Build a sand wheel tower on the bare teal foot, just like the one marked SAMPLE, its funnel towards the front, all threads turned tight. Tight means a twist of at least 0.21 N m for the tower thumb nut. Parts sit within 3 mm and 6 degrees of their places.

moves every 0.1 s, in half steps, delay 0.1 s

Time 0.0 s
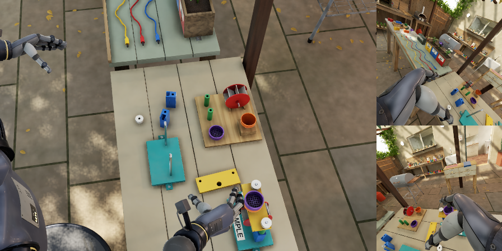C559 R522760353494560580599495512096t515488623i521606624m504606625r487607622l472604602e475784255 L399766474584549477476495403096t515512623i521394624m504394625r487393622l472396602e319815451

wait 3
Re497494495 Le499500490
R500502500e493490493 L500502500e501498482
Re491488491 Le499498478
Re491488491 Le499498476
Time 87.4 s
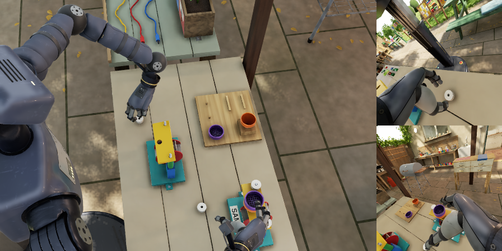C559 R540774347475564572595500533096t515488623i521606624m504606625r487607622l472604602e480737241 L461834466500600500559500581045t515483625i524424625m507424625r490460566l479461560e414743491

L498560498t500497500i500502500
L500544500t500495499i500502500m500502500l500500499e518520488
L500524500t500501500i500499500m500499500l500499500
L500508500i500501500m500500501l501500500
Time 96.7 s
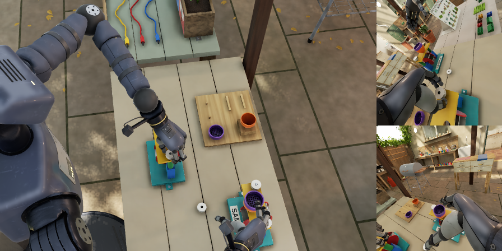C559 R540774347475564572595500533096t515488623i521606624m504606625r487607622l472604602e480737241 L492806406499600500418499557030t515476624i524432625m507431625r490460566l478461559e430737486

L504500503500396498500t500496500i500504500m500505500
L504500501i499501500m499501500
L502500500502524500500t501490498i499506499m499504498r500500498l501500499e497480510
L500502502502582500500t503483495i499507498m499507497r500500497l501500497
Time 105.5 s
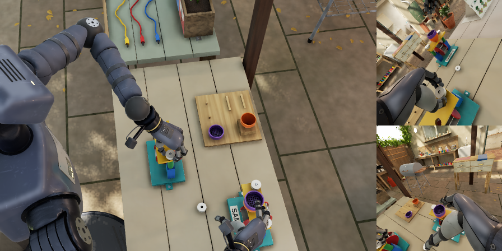C559 R540774347475564572595500533096t515488623i521606624m504606625r487607622l472604602e480737241 L492806407499600500403500523026t515474624i524434626m506433626r490460566l478461559e427749484

L502500500502534500500t501495499i499503499m500504498
L500502502502586502500t503486496i498505498m500508497r500500497l501500498
L498502502500592500500t502479493i498508497m500510496
L500500502498584500500m500510496r500500497l501500497
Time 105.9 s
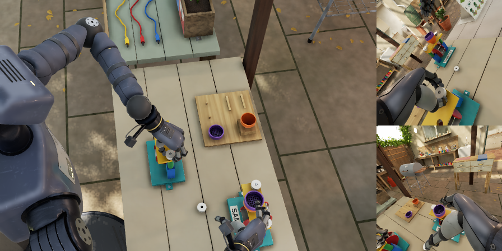C559 R540774347475564572595500533096t515488623i521606624m504606625r487607622l472604602e480737241 L492806407499600500411499545023t517473624i524436625m506434625r490460564l479461558e427749484

L500500500500576500500t499481494i499509497m500511496r500500497
L502500500500570500500t498482494l501500498
L502500500500570500500r500500497l500500498
L500498500498574500500t497483495i499507498m500509497l500500498
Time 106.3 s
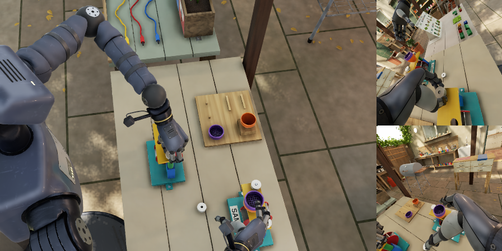C559 R540774347475564572595500533096t515488623i521606624m504606625r487607622l472604602e480737241 L492806407500600501448499586022t518472624i524437625m506435625r490460561l479461555e429739486

L500498500498580500500t497481494i499508498m499510497r500500497l500500498
L502500498500586502500l500499498
L500500498500598500500r500499498l500499498
L500500498500608500500t497481494e571506443
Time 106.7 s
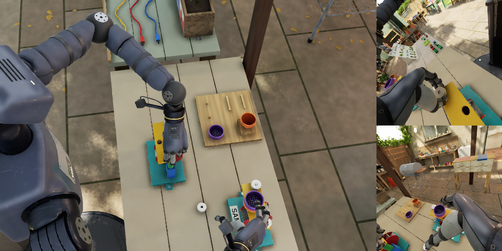C559 R540774347475564572595500533096t515488623i521606624m504606625r487607622l472604602e480737241 L492806407500600500507500600021t517472624i524437625m506435625r490460558l479460553e437740481

L500500498500610502500
L500500498502610502500r499499499l500499499
L501500496502612500500e572488423
L498500498502612500500e567472425
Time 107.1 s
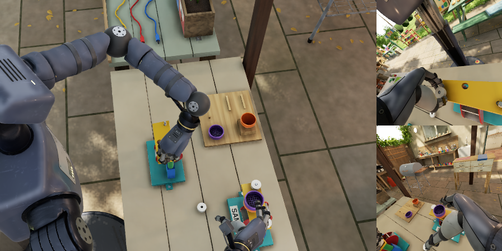C559 R540774347475564572595500533096t515488623i521606624m504606625r487607622l472604602e480737241 L492806407500600500577500564021t517472624i524437625m505435625r490459557l478459551e451742468

L498500498502612500500t496481494r500498499
L499498496502612500500t497488497i499504499m500506498r500499500e543476437
L498498498502612500500t500498500i500501500m500501500r500501500
L498500498502578500500t500501500i500499500m500499500
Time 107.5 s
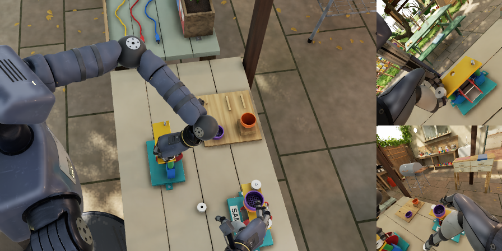C559 R540774347475564572595500533096t515488623i521606624m504606625r487607622l472604602e480737241 L492806407500600499599500487022t517473624i524437625m505435625r490458556l478459551e463737454

L499500496502494500500t500502500i500497500m500497500
L498500498502422500500t499503500i500496500m500496500e482512530
L498500500500394500500t499504500i500494500m500494500r500500502l500501501
L500500502500390500500t498504500i500495500r500500504
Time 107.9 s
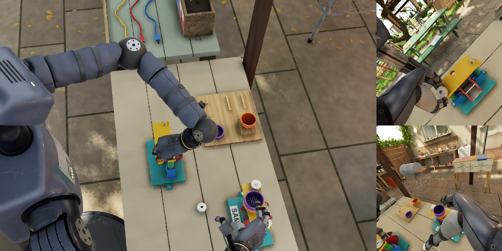C559 R540774347475564573595500533096t515488623i521606624m504606625r487607622l472604602e479737241 L492806407500600500600500502029t518477625i524433625m505432626r490459556l478459551e464737453

L500500502500390500500m501497500r500499505l501502505e450512568
L500500502500388500500t498500500r500501505l501501504
L500498500500388500500r500501505e433506573
L500500500500390500500l500500502
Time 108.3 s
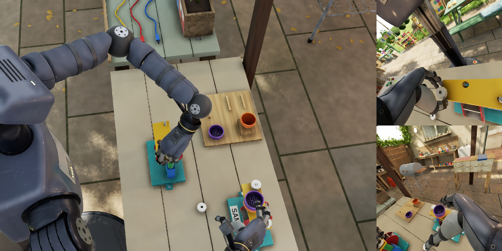C559 R540774347475564572595500533096t515488623i521606624m504606625r487607622l472604602e479737241 L492806407500600500566500575036t516479625i524429625m506428626r490459562l479461556e453740467

L500500500500390498500r500500502e426494566
L500500500500392498500r500500502l500500502
L500498500500402500500e445474545
L500500500498412500500l500500502
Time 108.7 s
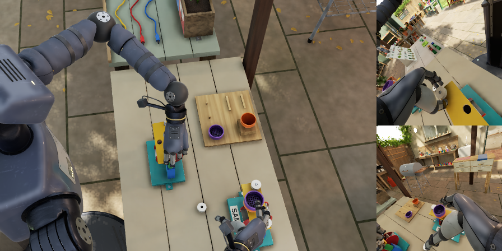C559 R540774347475564572595500533096t515488623i521606624m504606625r487607622l472604602e480737241 L492806407499600501492499600036t515479625i524429625m506428626r490460566l478461558e439739480

L500500500498422498500
L498500500500430498500l501500501e471502516
L498498500500432500500
L498500498500428500500t500494500i499505500m500506500e473550504
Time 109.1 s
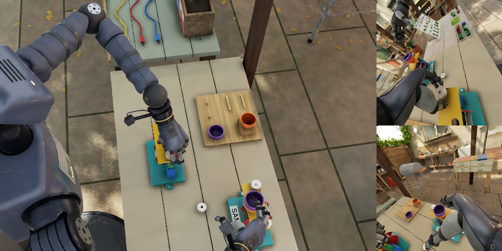C559 R540774347475564572595500533096t515488623i521606624m504606625r487607622l472604602e480737241 L492806407500600501440499580036t515479625i524429625m506428626r490460566l479461559e431735486

L502500500500420500500e475576492
L502500502500410500500t500495500i500505500m500506500
L504500503500398498500t500500499i500505500m500505500
L504500501500404498500t500495499i500502500m500503499
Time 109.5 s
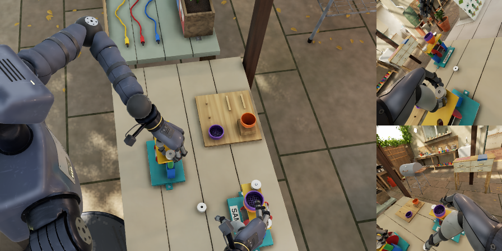C559 R540774347475564572595500533096t515488623i521606624m504606625r487607622l472604602e480737241 L492806407499600500405499531026t515474625i524434625m506433626r490460566l479461559e427748484

L502498500500444498500t501487497i499504499m500506497r500500497l500500498
L500500502502482500500t502479495i499506498m499509496
L500500502t503479494i499507498r500500497l501500497
Lt502479493i499508497m499511496r500500497
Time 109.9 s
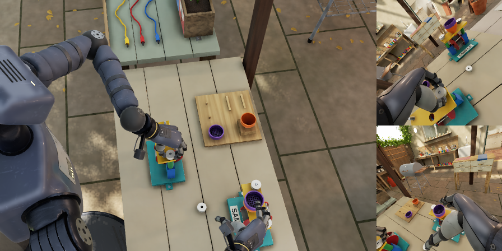C559 R540774347475564572595500533096t515488623i521606624m504606625r487607622l472604602e480737241 L492806407500600500400500496023t515472624i524436625m506434625r490460564l479461557e430757479

L502500502500512500500r500500497l501500498
L502500500500554500500t501480494r500500497l500500498e482460530
L500500500502588500500i499508498r500500497l500500498
L500500500500596500500
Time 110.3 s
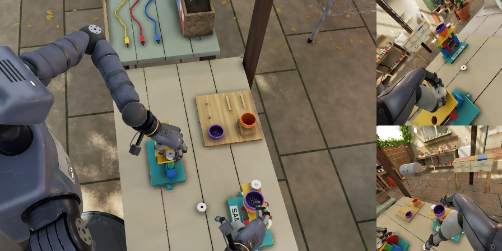C559 R540774347475564572595500533096t515488623i521606624m504606625r487607622l472604602e480737241 L492806407500600500402500522021t516472624i524437625m506435625r490460561l479461555e428754481

L500500500498590502500r500499497l500499498
L500500500498580500500
L500500500498572500500
L500500500500570500500t499480494r499499499l500499499
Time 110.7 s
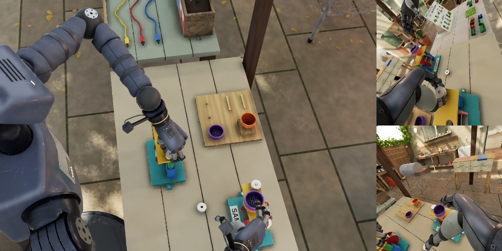C559 R540774347475564572595500533096t515488623i521606624m504606625r487607622l472604602e480737241 L492806407500600501434499575021t517472624i524436625m505435625r490459558l479460552e428741486

L502500498500572500500
L502500498498576500500
L500500498498582500500t498480494r500499499l500499499
L500500498500594500500
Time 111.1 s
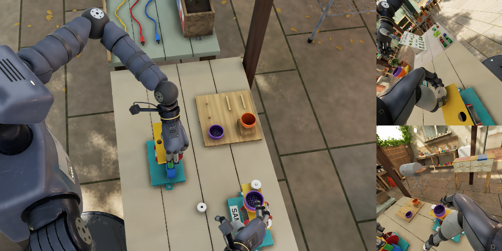C559 R540774347475564572595500533096t515488623i521606624m504606625r487607622l472604602e480737241 L492806407500600500483500598021t517472624i524437625m505435625r490459557l478459552e434738484

L500500498500604500500
L500500498500610500500e574504438
L498500498500612500500
L498500498502612500500e573492426
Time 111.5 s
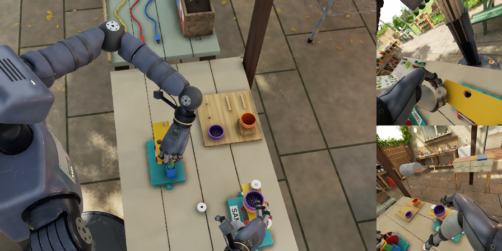C559 R540774347475564572595500533096t515488623i521606624m504606625r487607622l472604602e480737241 L492806407500600500556500583021t516472624i524437625m505435625r490458556l478458551e446742474

L498500498502612500500
L498500498502612500500e557486427
L498500498502612500500t498483495i499506498m501507497r500499500
L498500498502612500500t499494498i500502499m500503499e538478443
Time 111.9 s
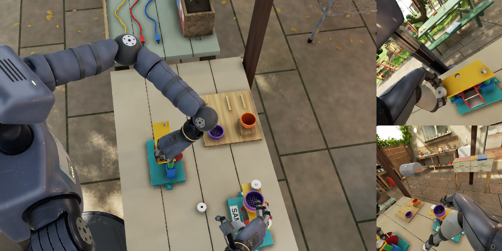C559 R540774347475564572595500533096t515488623i521606624m504606625r487607622l472604602e480737241 L492806407500600499599500515021t516472624i524437625m506435625r490458556l478458551e459740459

L498500498502602500500t500501500i500499500m500499500r500501500
L496500497502528500500t500502500i500498500m499498500r500501500
L498500498502444500500t499503500i500497500m500497500e487510518
L498502502500400500500t499503500i500497500m500496500
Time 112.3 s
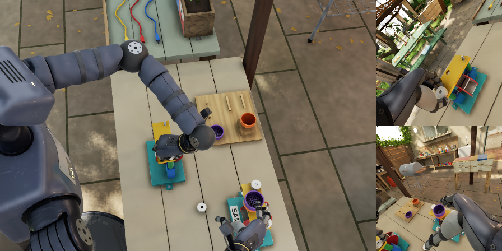C559 R540774347475564573595500533096t515488623i521606624m504606625r487607622l472604602e480737241 L492806407500600500597500475027t518475625i524434625m506434625r490458556l478458551e465737451

L499500504500390500500t498504500i499495500m500495500r500501502l500501501
L500502502500390500500t498502500r500501506l501502505e452514566
L500500500502390500500m500498500r500501505l500502504
L500500500500390500500m501499500l501502506
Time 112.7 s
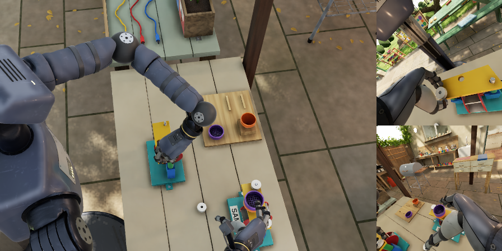C559 R540774347475564572595500533096t515488623i521606624m504606625r487607622l472604602e479737241 L492806407500600500585500553035t515479625i524429625m506429625r490460560l478460554e457740462

L500500500500390498500r500500502e429504573
L500500502500390498500r500500502l501500504
L500498502500390498500r500500502l500500502
L500500500498398500500r500500502e436484550
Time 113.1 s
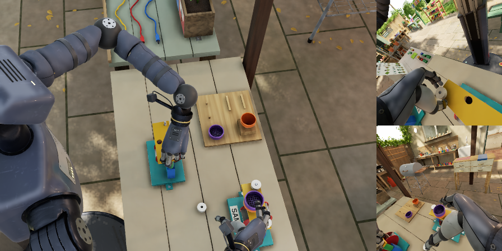C559 R540774347475564572595500533096t515488623i521606624m504606625r487607622l472604602e479737241 L492806407499600501519499598036t515479625i523429625m506428625r490460563l479461559e443741476

L500500500498408498500r500500502
L500500500500420498500r500500502
L498498498500428500500
L500498498500430500500
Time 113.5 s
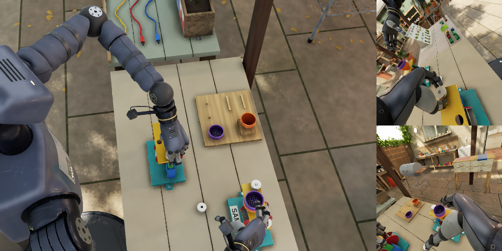C559 R540774347475564572595500533096t515488623i521606624m504606625r487607622l472604602e480737241 L492806407500600501455499590036t515479625i523429625m507428625r490460566l478461560e432737485

L500500498500430500500t500497500i500501500m500503500
L500500500500424500500t500494500i500509500m500505500e474562498
L500500502500414500500m500505500
L502500502500402498500t500499500i500504500m500505500
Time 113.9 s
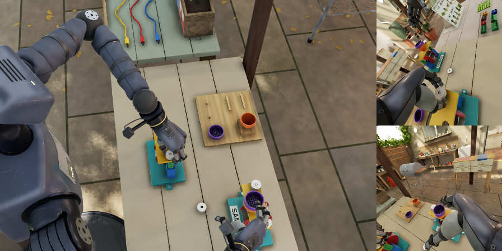C559 R540774347475564572595500533096t515488623i521606624m504606625r487607622l472604602e480737241 L492806407499600500415499553028t515475625i524433625m507431625r490460566l479461560e428743486

L504498501500400498500i500499500m500505500
L504500503500462498500t501493498i499503499m500503498r500500499l500500499
L500502500500548500500t502485496i499507498m499506497r500500497l501500498
L498502502502590500500t502481495i499509498m499507497l501500497
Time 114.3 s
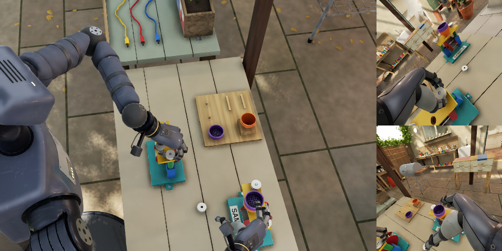C559 R540774347475564573595500533096t515488623i521606624m504606625r487607622l472604602e479737241 L492806406499600500401499515024t515474624i523436625m507434625r490460565l478461559e429755481

L499500504500592500500t500481495m500508497r500500497e498432526
L502498502498582500500t498482495i499508498m500509497r500500497l501500497
L502498500498574500500i499509497r500500497
L504500501498570500500r500500497l500499498
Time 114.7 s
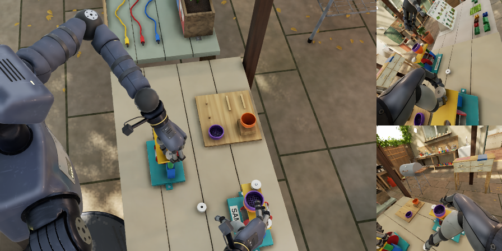C559 R540774347475564572595500533096t515488623i521606624m504606625r487607622l472604602e480737241 L492806407499600501430499571021t517471624i524437625m506434625r490460561l479461556e428742486

L504500501498570500500r500500497l500500498
L502498500498576500500
L504498501498582500500t497483495m500508497r500499498l500499498
L504500499498590500500
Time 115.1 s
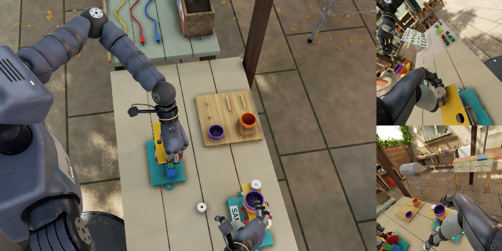C559 R540774347475564572595500533096t515488623i521606624m504606625r487607622l472604602e480737241 L491806407499600501477499597021t517471624i524437625m506434625r491460558l479461553e433738484

L502500498498600500500
L502498498498608500500t497482494r499499499l500499499e571508441
L503498496498612500500
L503498496500612500500e575494426
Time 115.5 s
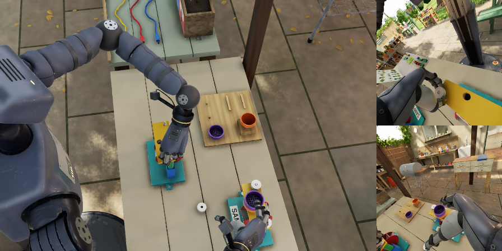C559 R540774347475564572595500533096t515488623i521606624m504606625r487607622l472604602e480737241 L491806407500600500549500587021t516472624i524438625m506434625r490459557l479459552e444742475

L501498494500612500500t497482494r500499499l500499499e571478425
L501498494500612500500e565474424
L501498496500612502500
L499498496500612502500t498491498i499503499m500504499e541478439
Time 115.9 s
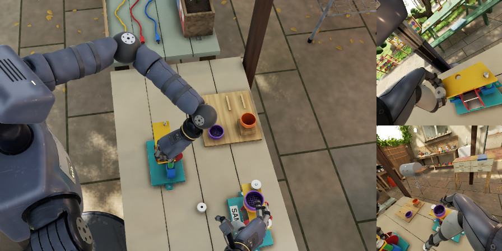C559 R540774347475564572595500533096t515488623i521606624m504606625r487607622l472604602e480737241 L492806408501600501597499524021t516472624i524438625m506434625r490458556l478458551e459739460

L499498494500612502500t501500500i500499500m500501500l500501500
L497498493500564502500t500501500i500498500m500499500
L497498495500476500500t499502500i500498500m500497500e497502506
L496500497498412500500t498503500i500497500m500496500
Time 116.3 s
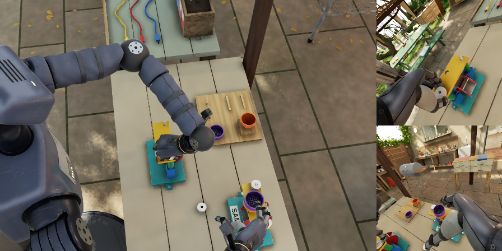C559 R540774347475564572595500533096t515488623i521606624m504606625r487607622l472604602e480737241 L492806407500600501595500469025t517475625i524435625m506434625r490458556l478459551e465736450

L498500500498392500500t499503500i500495500m500495500r500501502l501500501e466516554
L500500500498390500500t499503500i500494500r500501504l501501503
L500500498498390500500l501502506
L500500498498390500500r500501506e439508572
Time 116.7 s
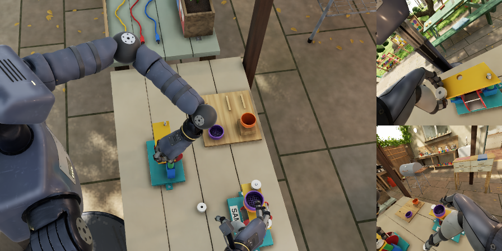C559 R540774347475564572595500533096t515488623i521606624m504606625r487607622l472604602e479737241 L492806407500600500589500546034t515478625i524430625m506429625r490459559l478460553e459739460

L502498500500390500500t500499500
L502498500500388500500t500499500r500501504l500500502
L502500500498388498500r500500502l500500502e426492566
L500498500498396498500r500500502
